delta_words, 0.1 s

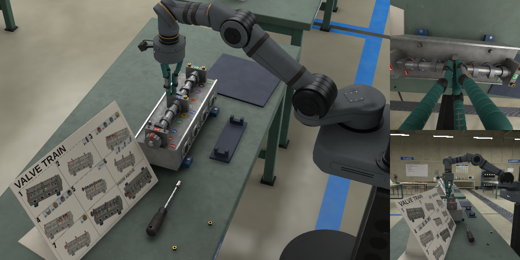R -76 1144 1507, 0 100 0, -45 0 89, 8. Base. Camera 1320, 0 66 75, 100 -1 0

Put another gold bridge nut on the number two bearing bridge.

R down 1 cw 25 close 8
